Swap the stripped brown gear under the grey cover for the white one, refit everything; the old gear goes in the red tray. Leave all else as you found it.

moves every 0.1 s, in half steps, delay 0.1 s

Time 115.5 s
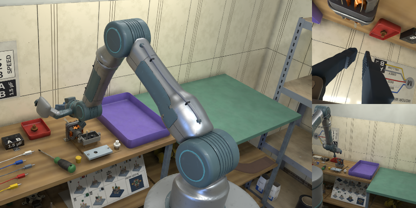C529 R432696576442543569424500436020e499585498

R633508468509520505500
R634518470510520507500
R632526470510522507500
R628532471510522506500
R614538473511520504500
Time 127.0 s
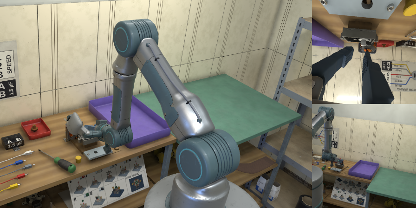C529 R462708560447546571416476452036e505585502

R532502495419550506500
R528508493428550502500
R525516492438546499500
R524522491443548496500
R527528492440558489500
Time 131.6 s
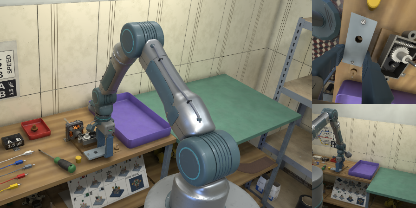C529 R478731556500600500441500581049e509590509

R500498497
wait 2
R501488498
R500476500
R498452503
R492434507
R482422521
R472424534
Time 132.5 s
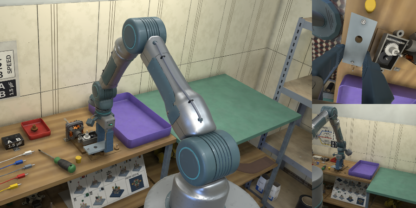C529 R477723557500600500441500581049e510584506

R461444548
R457468558
R461490551
R473502535
R486514515
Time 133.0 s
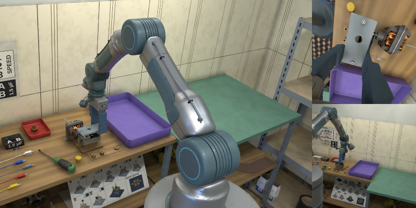C529 R468711569500600499441501581049e509587507

R495520504
R500522497
R500516497
R500508497502500501500
hold
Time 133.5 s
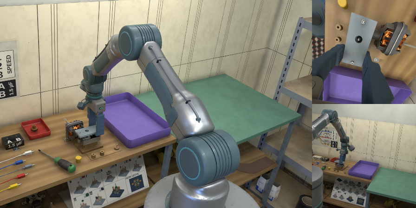C529 R466716571500600500441500581049e507592509

hold
R502496497
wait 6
R500496497
hold
hold
hold
R501498496500498500500
R501502498
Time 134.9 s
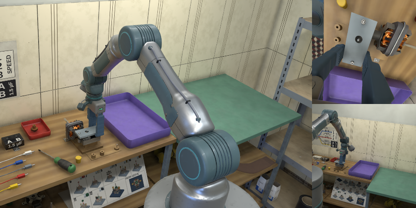C529 R466717571500600500441500581049e507592509

R503506500501496498500
R503508500
R500508497
R500510497
R500516497
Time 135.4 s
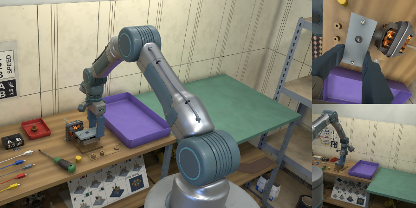C529 R466718571500600500439500579049e507593510

R498498499
R500498497
hold
hold
hold
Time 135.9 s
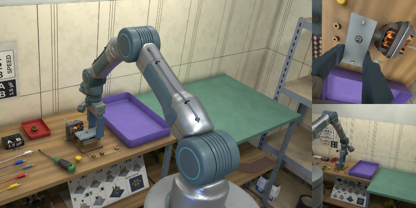C529 R466719571500600500439500579049e507594510

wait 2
R502498497
R502500497
R502504494
R502508494
R502510494
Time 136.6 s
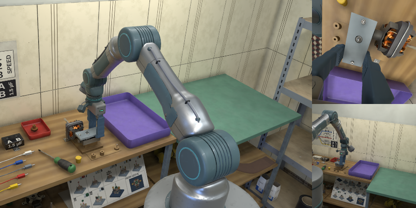C529 R466719571500600501439499579049e507593510

R502510494
R504508495
hold
hold
R501496498500500500500
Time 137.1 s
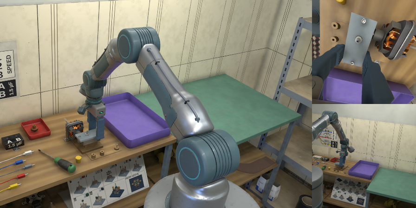C529 R466721571500600501439499579049e507595510

hold
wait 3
R500498497500500500513
hold
hold
hold
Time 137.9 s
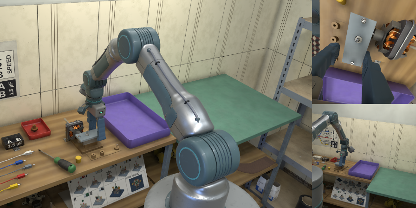C529 R466721571500600500439500579062e507595510

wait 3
R500492497
R498480499
R497466500
R498454496502494501500
R497448488505486504500
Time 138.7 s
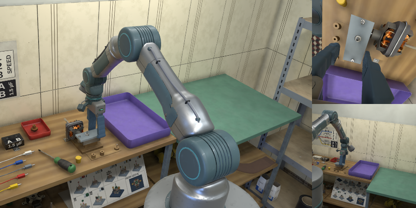C529 R466717572500600500439499579062e507593510

R495452473511470506500
R492462460518452510478
R489476445526436509500
R489484437531424511500
R487490430534420507500
